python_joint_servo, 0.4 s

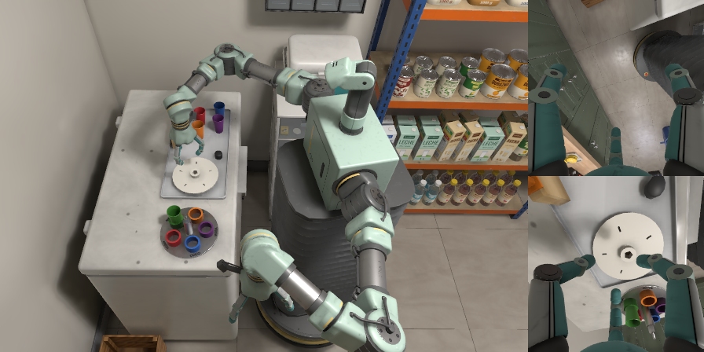R joints 88 51 -90 102 -126 107 79, 495 -280 127, 0 0 -100, -48 88 0, 67, tips 0 -42 146, 36 21 146, -36 21 146. L joints 122 72 -99 122 -116 129 -85, 359 362 289, 0 0 -100, 0 -100 0, 142, tips 0 82 147, 71 -41 147, -71 -41 147. Torso joints 410. Base. Camera 456 731 1275, -15 -59 -79, -98 21 3
right.servo_j([1.529, 0.884, -1.572, 1.788, -2.205, 1.869, 1.379])
right.gripper.move(0.067)
right.move_thumb(0.000, -0.042, 0.146)
right.move_index(0.036, 0.021, 0.146)
right.move_middle(-0.036, 0.021, 0.146)
left.servo_j([2.128, 1.250, -1.731, 2.122, -2.031, 2.244, -1.478])
left.gripper.move(0.142)
left.move_thumb(0.000, 0.082, 0.147)
left.move_index(0.071, -0.041, 0.147)
left.move_middle(-0.071, -0.041, 0.147)
torso.move(0.410)
base.move(0.000, 0.000, 0.000)

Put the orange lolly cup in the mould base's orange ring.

right.servo_j([1.527, 1.144, -1.610, 1.803, -2.176, 1.803, 1.048])
left.servo_j([2.128, 1.248, -1.732, 2.121, -2.032, 2.244, -1.478])
